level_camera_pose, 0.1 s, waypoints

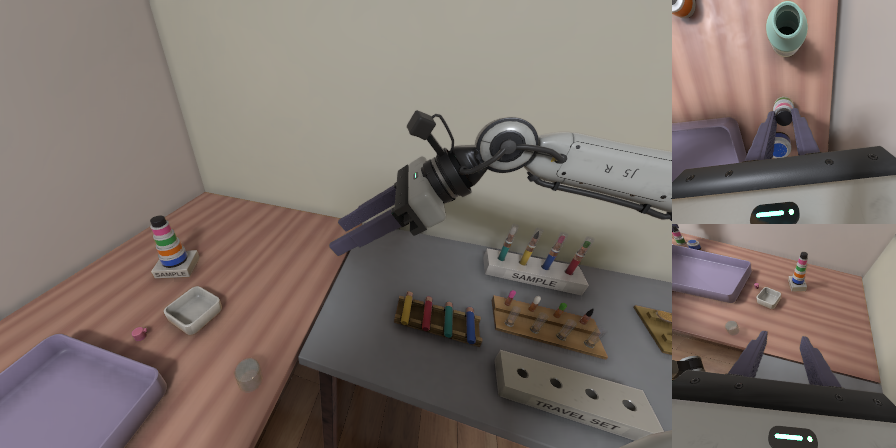R 13 281 380, -75 65 16, 21 0 98, 58. L -732 410 -81, 0 100 1, -96 0 26, 27. Base. Camera 483, 0 56 83, 100 0 0
R503570345425565516521500598058 L317603230500600501404500526027 B500500500

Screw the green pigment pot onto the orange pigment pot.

L317604229500600500439500579001
